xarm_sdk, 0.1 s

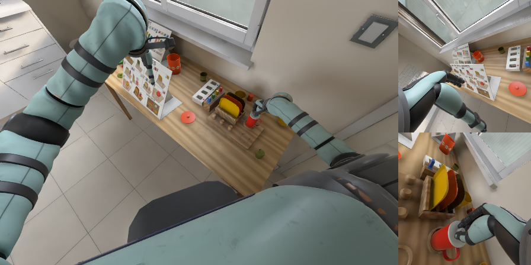R 433 -469 134, -1 -3 -100, 96 -27 0, 8, tips 13 29 105, 17 48 106, 3 51 105. L 522 -13 426, 0 0 -100, -100 0 0, 81, tips 13 10 103, 18 -89 104, 3 -89 105. Base. Camera 85 -26 728, 48 -18 -86, -33 -94 2
right.set_servo_cartesian([432.6, -468.9, 134.4, -179.9, 1.6, 74.4])
right.set_gripper_position(83)
right.move_thumb(12.7, 28.6, 104.6)
right.move_index(17.2, 47.6, 105.7)
right.move_middle(3.3, 50.5, 105.1)
left.set_servo_cartesian([522.0, -13.3, 426.5, 179.9, 0.1, -90.1])
left.set_gripper_position(850)
left.move_thumb(12.7, 10.3, 103.3)
left.move_index(17.8, -89.0, 104.3)
left.move_middle(3.4, -89.5, 105.3)
base.move(0.0, 0.0, 0.0)

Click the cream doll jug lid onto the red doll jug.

right.set_servo_cartesian([432.9, -468.6, 132.2, -179.8, 1.7, 74.4])
right.set_gripper_position(0)
right.move_thumb(12.2, 37.6, 101.7)
right.move_index(16.9, 43.5, 104.5)
right.move_middle(3.7, 45.8, 102.9)
left.set_servo_cartesian([521.9, -13.3, 426.5, 179.9, 0.1, -90.1])
base.move(-0.1, 0.0, 0.0)
